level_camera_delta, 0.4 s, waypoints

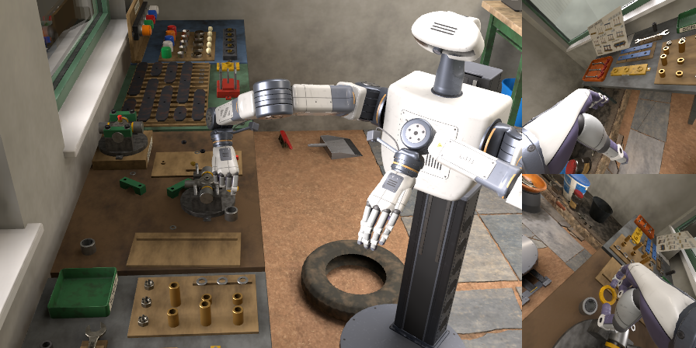R -84 976 1487, 0 100 -1, 19 -1 -98, 20, tips 16 23 107, 17 69 107, 6 45 63, -10 42 56, -22 42 51. L 266 783 1042, 0 100 0, 66 0 75, 96, tips 15 12 123, 21 -106 124, 4 -106 125, -13 -107 122, -28 -104 102. Base. Camera 1085, 0 52 85, 100 -1 0

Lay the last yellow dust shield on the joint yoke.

R402490525500463500485t501516494i502485494m500499500r500500500l501500500 L499500500 B500500500
